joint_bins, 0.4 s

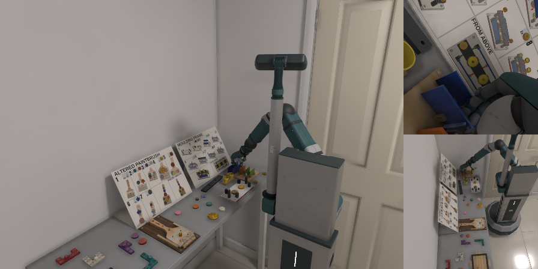R joints -69 36 104 -1 -28, 285 569 48, 30 1 -95, -1 100 1, 14, tips 15 32 125, 24 62 126, 6 61 125. Torso joints 614. Base. Camera -1174 -308 870, 73 59 -33, 62 -78 -3

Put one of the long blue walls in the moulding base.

128 129 128 128 128 0 128 133 128 128 122 128 128 123 128 128 128 128 128
